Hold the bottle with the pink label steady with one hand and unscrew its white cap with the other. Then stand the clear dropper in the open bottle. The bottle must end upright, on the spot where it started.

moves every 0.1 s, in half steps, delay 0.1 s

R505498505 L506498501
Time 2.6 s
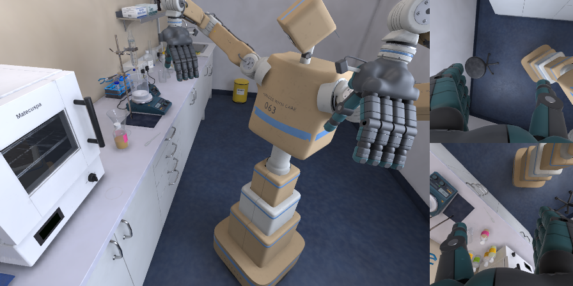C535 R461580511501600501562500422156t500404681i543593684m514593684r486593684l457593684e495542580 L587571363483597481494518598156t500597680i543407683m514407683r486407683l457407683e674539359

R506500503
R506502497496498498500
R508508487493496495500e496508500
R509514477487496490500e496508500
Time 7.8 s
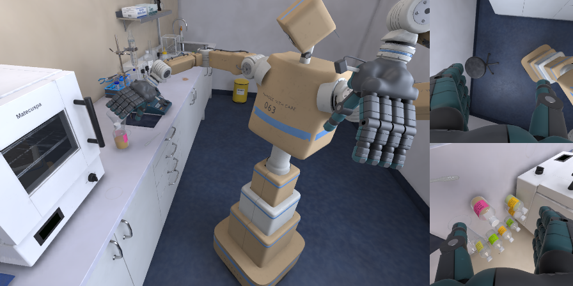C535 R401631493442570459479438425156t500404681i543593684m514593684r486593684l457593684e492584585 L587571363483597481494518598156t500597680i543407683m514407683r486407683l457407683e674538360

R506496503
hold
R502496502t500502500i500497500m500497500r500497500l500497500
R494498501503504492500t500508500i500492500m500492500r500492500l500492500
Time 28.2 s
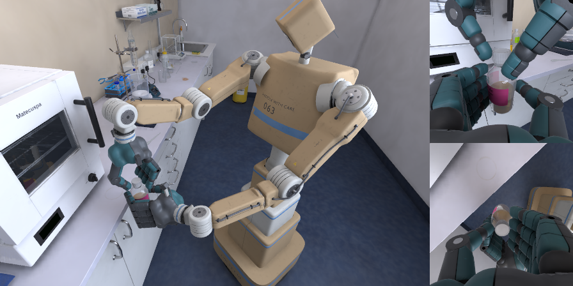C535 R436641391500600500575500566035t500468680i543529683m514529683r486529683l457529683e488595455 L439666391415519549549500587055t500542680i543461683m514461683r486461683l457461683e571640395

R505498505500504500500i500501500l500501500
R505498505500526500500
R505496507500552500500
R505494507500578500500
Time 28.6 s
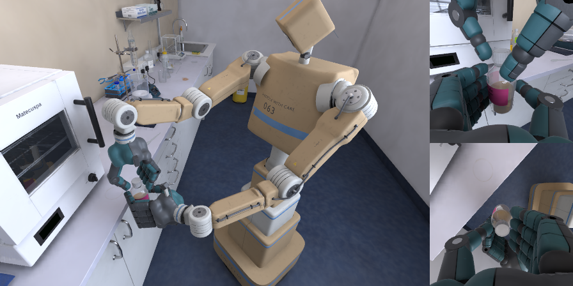C535 R436642391500600500584500555038t500467680i543531683m514531683r486531683l457531683e488595455 L439666391415519549549500587055t500542680i543461683m514461683r486461683l457461683e571640395

R505496507500598502500
R507496507500606502500
R507496507500608500500
R507496505500608500500
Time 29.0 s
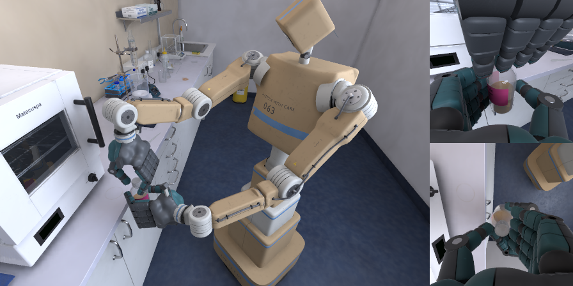C535 R436642392500600500599500484038t500467680i543531683m514531683r486531683l457531683e488595456 L439666391415519549549500587055t500542680i543461683m514461683r486461683l457461683e571640395

R507496505500608502500
R507498505500608502500
R507498507500608502500 L506494503
R507496507500608500500
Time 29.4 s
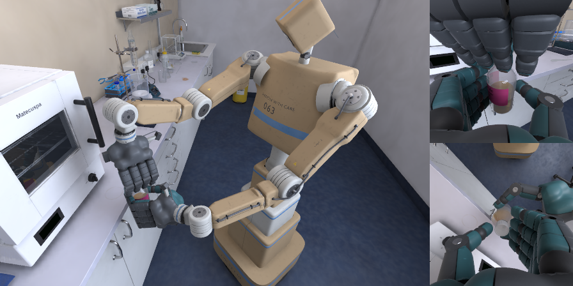C535 R437642392500600500556500417038t500467680i543531683m514531683r486531683l457531683e488596456 L439666391415519549549500587055t500542680i543461683m514461683r486461683l457461683e571640395

R507496505498608500500
R507496505500608502500
R507498505500608502500
R508496503500610500500
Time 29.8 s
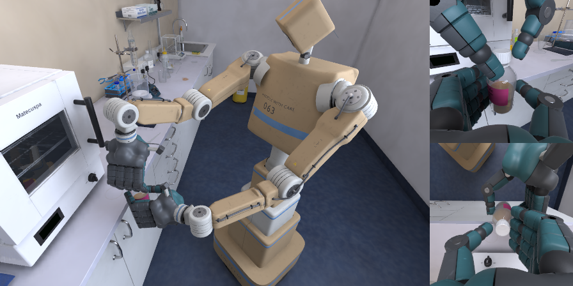C535 R437642392500600500477500403038t500467680i543531683m514531683r486531683l457531683e488597456 L440666391415519548549500587055t500542680i543461683m514461683r486461683l457461683e571640395

R508496503500610500500
R508494501500608502500
R508496503498604502500
R506496503498588502500
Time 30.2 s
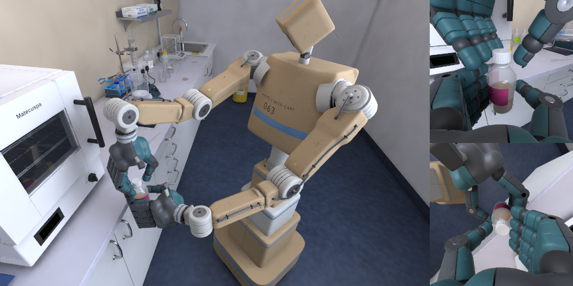C535 R437641392500600500413500451038t500467680i543531683m514531683r486531683l457531683e488596456 L440666391415519548549500587055t500542680i543461683m514461683r486461683l457461683e571640395

R503498504500566500500
R506496503500534500500
R506496503500510500500
hold
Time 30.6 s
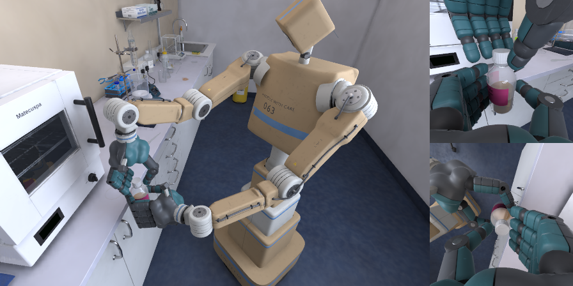C535 R437642392500600500401500490038t500467680i543531683m514531683r486531683l457531683e488596456 L440666391415519548549500587055t500542680i543461683m514461683r486461683l457461683e571640395

hold
Rt500502500i500498500m500498500r500498500l500498500
Rt500508500i500492500m500492500r500492500l500492500
Rt500512500i500489500m500489500r500489500l500489500
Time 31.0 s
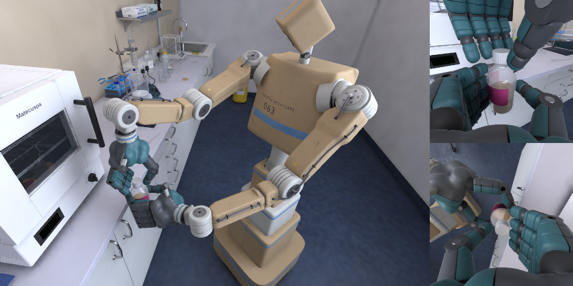C535 R437642392500600500401500490037t500467680i543530683m514530683r486530683l457530683e488596456 L440666391415519548549500587055t500542680i543461683m514461683r486461683l457461683e571640395

Rt500512500i500489500m500489500r500489500l500489500
Rt500502499i500501500m500501500r500501500l500501500
Rt500511495i500498498m500498498r500498498l500498498
Rt500522489i500493496m500493496r500493496l500493496
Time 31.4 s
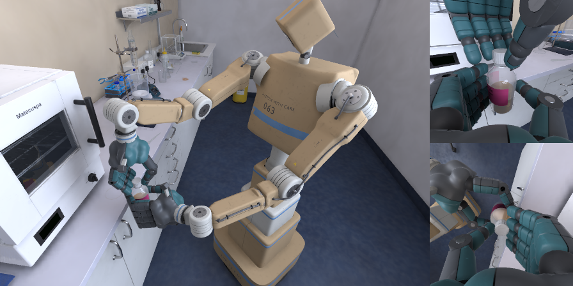C535 R437642392500600500401500489025t500473681i543524684m514524684r486524684l457524684e488596456 L440666391415519549549500587055t500542680i543461683m514461683r486461683l457461683e571640395

Rt500526488i500490496m500489496r500489496l500490496
R505496505500496500500t500524489
R505494505500476500500t500525489i500488496m500487496r500488496l500488496
R505494505500450500500
